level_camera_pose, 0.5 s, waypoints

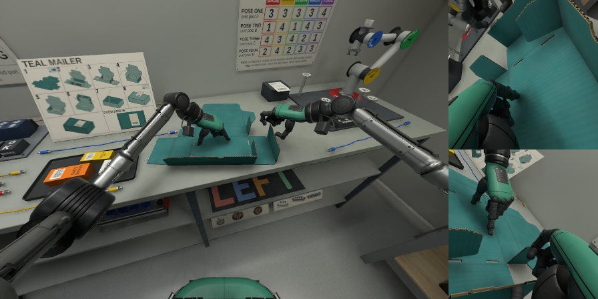R 169 343 438, -29 93 21, -76 -36 54, 25, tips 20 20 105, 16 78 107, 6 43 74, -10 40 65, -21 39 59. L -41 404 448, -3 99 16, -97 1 -25, 74, tips 13 14 122, 15 -108 123, 6 -44 74, -10 -40 66, -21 -39 60. Base. Head 0 36. Camera 416, 0 71 70, 100 0 0
R542586359471593521424464554025t500500500i500500500m500500500r500500500l500500500 L490601362497599516403501475074t500500500i500500500m500500500r500500500l500500500 B500500500 E500500

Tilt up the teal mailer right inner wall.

R537589360471593520423464553031t498493501 L490605362501599515403504476059t506487503i500499499
